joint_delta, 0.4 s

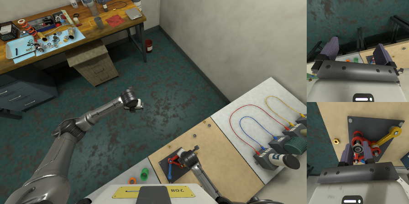R joints -36 22 -23 120 3 -78 76, 125 -205 91, 0 0 -100, -72 -69 0, 28. L joints 40 31 -63 108 49 -98 64, 432 121 266, 0 0 -100, 0 -100 0, 94. Torso joints 664. Base. Camera 216 -1 927, 37 0 -93, -1 -100 0

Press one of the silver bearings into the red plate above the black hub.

R510492498459498530496493 B500500500
